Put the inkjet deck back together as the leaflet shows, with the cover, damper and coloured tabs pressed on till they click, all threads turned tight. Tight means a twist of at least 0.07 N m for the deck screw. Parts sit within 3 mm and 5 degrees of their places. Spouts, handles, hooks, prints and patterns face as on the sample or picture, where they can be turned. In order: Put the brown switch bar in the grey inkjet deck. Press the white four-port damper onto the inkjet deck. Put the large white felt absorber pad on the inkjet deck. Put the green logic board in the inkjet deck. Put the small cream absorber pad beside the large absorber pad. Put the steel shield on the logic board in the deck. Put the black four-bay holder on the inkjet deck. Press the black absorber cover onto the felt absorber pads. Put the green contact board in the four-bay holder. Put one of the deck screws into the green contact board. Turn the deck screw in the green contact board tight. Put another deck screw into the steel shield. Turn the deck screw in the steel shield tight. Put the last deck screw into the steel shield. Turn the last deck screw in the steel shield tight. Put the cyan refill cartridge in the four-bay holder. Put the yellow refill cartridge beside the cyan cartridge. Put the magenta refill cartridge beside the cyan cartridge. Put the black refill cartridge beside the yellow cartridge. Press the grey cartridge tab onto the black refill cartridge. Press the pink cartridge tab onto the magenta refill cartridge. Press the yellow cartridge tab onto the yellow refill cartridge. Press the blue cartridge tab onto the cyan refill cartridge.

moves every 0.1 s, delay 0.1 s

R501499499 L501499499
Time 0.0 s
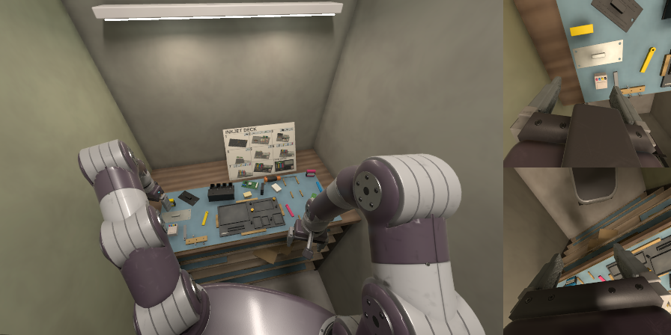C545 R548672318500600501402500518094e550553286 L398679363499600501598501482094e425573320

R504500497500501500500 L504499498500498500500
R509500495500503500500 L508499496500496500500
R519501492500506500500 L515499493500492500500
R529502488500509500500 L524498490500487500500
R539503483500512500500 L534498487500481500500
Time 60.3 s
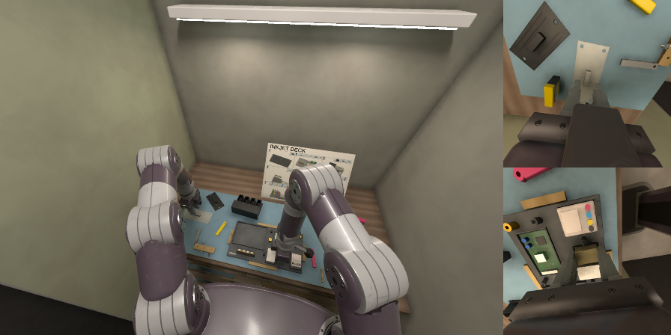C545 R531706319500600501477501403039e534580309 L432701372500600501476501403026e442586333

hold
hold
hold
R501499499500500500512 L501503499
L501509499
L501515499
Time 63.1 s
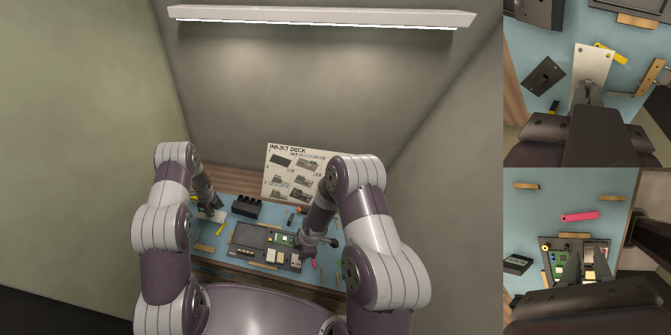C545 R553698320500600501503501400026e553572308 L455699365499600501476501403011e457581331

R556501501500481500500e545504493 L554498482500499499500
R556501501500481500500 L554497482
R556502500500482500500 L554498482
R555502500500482499500 L554498483
R548502501500484499500 L554498483
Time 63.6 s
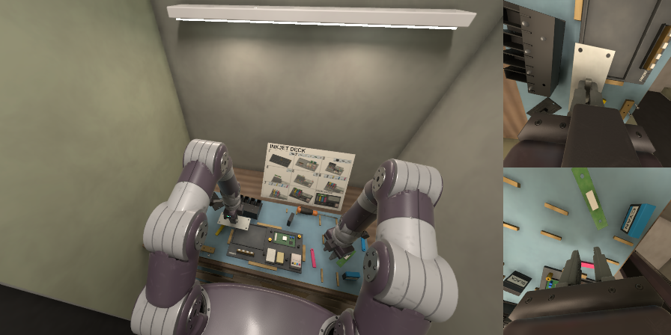C545 R583699321499600500537501407026e577574305 L484698356499600502477501403011e477578327

R539501500500487499500 L554498483
R527500500500491499500 L553498483
R516500499500494499500 L553498484
R507500499 L553498484499499499500
L551499483
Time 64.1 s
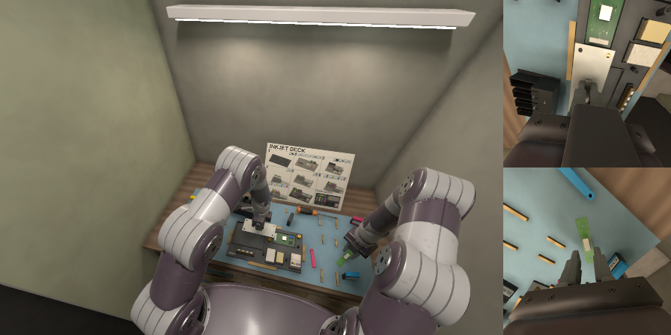C545 R601700321500600500556500417026e588577301 L512698348499600502477501403011e495578320

R499499500 L548499484
L543500486
L529504491
L517506495
L507506497
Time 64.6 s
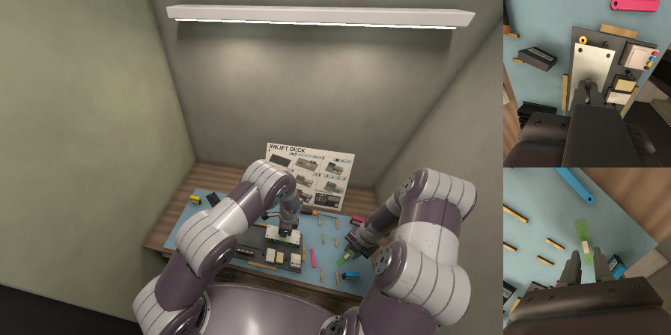C545 R602700321500600500556500417026e588577301 L536698341500600501478501403011e508583313

L501503499
L499501499
hold
hold
hold
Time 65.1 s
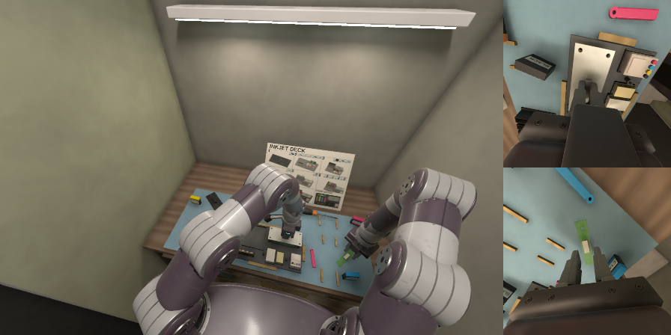C545 R602700321500600500556500417026e588577301 L538700340500600500478501403011e510585313

hold
hold
R498499500 L497499500
R497499500
hold
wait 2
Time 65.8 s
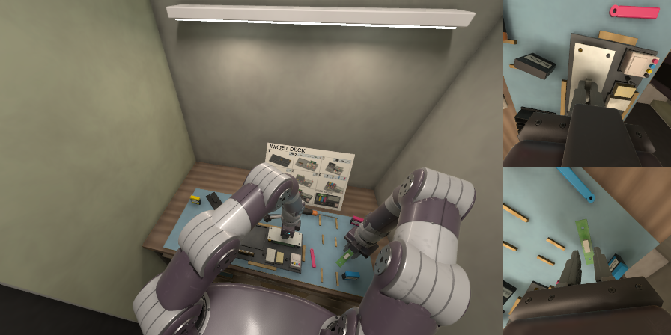C545 R602700322500600500556500417026e588577301 L538700340500600500478501403011e510585313

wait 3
L499500499
L500501499
L500503499501499500500
L499504499
L499504499500500500500
L499504499
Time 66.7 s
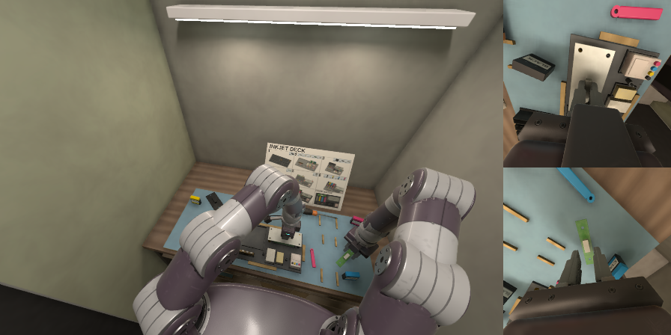C545 R602700322500600500556500417026e588577301 L538702340500600501478501402011e510586313

L498504499
L498504499
L499503499
hold
hold
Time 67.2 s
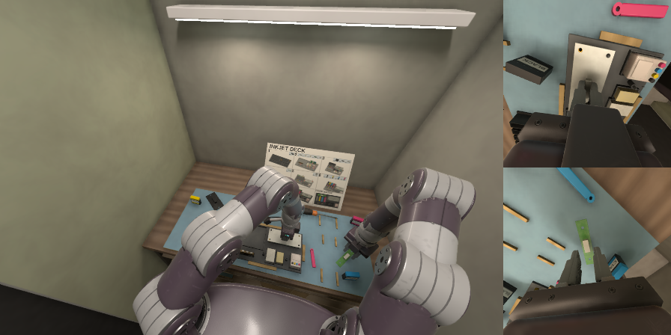C545 R602700322500600500556500417026e588577301 L538704340500600501478501402011e511588314

L499500500500500500510
hold
hold
hold
L499496499
